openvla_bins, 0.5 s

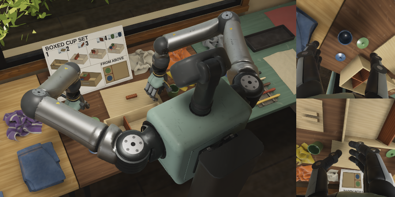R 40 -23 1802, -7 62 78, -79 45 -43, 18, tips 0 -19 145, 23 17 147, 0 17 147, -23 17 147. L -324 83 1712, -5 62 79, 55 -64 54, 126, tips 0 76 145, 23 -74 147, 0 -74 147, -23 -74 147. Base. Camera 1554, 5 -62 -78

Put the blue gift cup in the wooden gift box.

153 106 153 123 169 180 36 128 128 128 128 128 128 128 128 128 128 128 128 122 129 134 130 117 116 255 128 128 128 128 128 128 128 128 128 128 128 128 128 128 128
